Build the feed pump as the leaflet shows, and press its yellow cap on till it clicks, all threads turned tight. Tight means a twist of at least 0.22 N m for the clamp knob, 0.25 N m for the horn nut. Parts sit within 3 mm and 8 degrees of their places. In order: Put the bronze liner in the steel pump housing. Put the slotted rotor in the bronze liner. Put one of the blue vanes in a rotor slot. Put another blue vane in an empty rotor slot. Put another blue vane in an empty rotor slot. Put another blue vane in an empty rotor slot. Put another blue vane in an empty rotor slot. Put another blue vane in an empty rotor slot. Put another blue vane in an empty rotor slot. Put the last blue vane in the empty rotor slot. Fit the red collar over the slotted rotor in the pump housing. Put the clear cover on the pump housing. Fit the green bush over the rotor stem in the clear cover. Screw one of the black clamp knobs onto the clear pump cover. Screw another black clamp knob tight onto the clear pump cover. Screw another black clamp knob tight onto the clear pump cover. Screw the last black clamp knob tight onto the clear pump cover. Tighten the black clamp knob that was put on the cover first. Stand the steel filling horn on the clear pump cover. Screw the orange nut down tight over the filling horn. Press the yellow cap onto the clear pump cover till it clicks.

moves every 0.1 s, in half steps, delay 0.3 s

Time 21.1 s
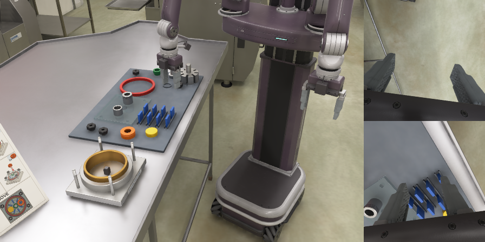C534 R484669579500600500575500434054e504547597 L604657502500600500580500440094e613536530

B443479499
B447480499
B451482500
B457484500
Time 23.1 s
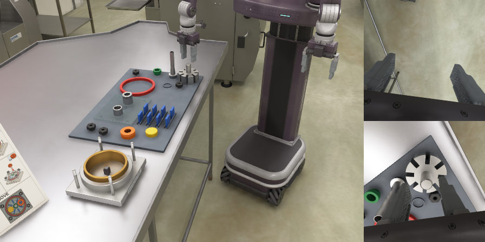C534 R502673640500600500575500433048e522551657 L622657564500600500580500440094e631536592

R502518502
hold
hold
R500498502500500500460
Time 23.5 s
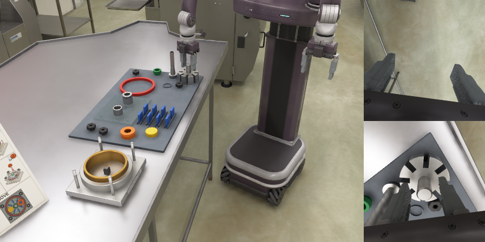C534 R502682639501600501575500433048e519559655 L622657564500600500580500440094e631536592

R500498502500500500460
R502498502500500500473
hold
hold
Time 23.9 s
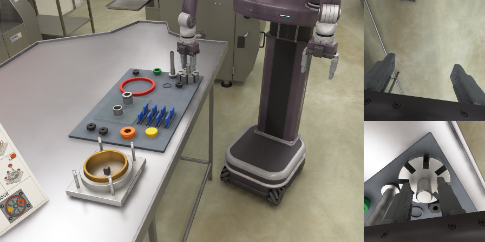C534 R502683639500600500575500433027e519560655 L622657564500600500580500440094e631536592

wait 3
R502490502
R500480500
R493460495500502500500
R480440483498502502500
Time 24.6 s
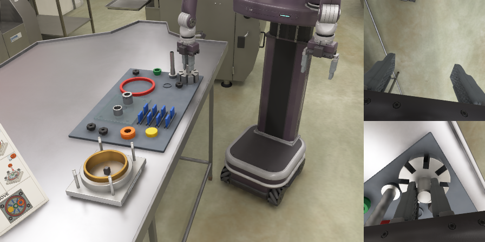C534 R502683639501600500575500433024e519560655 L622657564500600500580500440094e631536592

R458418466498504504500
R440418450498506502500
R427424440498508504500
R427430440498508504500
